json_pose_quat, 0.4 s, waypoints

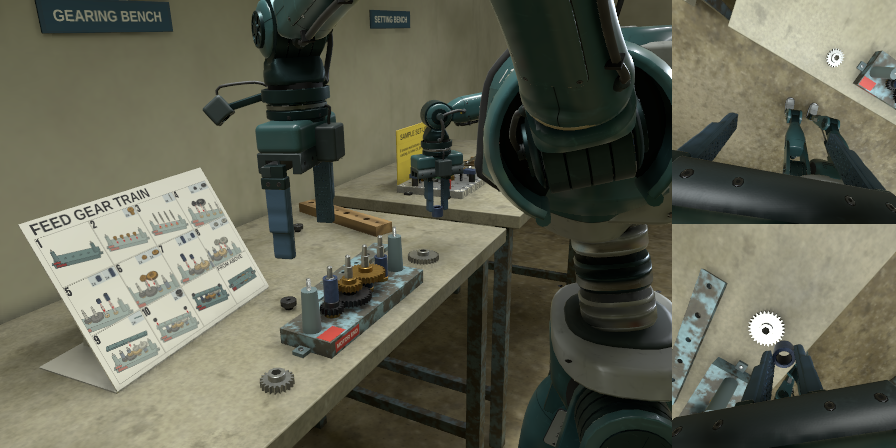R 292 -446 132, 0 -1 -100, -83 -56 1, 26. L 324 261 307, 0 0 -100, 0 -100 0, 110. Base. Camera 97 792 492, 32 -90 -30, -94 -32 -6
{"right": {"position": [0.292, -0.446, 0.132], "rotation": [0.003, 0.884, -0.467, -0.001], "gripper": 0.026}, "left": {"position": [0.324, 0.261, 0.307], "rotation": [0.000, -1.000, 0.000, 0.000], "gripper": 0.110}, "base": [0.000, 0.000, 0.000]}

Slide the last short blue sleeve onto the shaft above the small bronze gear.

{"right": {"position": [0.340, -0.310, 0.172], "rotation": [0.001, 0.884, -0.468, -0.001], "gripper": 0.000}}
